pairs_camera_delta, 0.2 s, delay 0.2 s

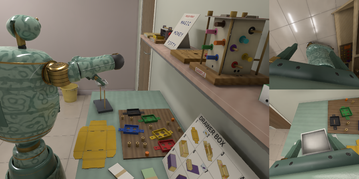R -235 -58 1305, 62 55 56, 40 39 -83, 88. L -656 158 1480, -4 92 39, 92 19 -34, 110. Base. Camera 1482, 4 -92 -40

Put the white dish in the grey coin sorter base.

R: position x=-27 y=+13 z=+3 rotation rx=-0.5 ry=+0.8 rz=+0.7 grip=-1 | L: position x=+0 y=+0 z=+0 | base forward=+0 left=+0 turn_left=+0.0
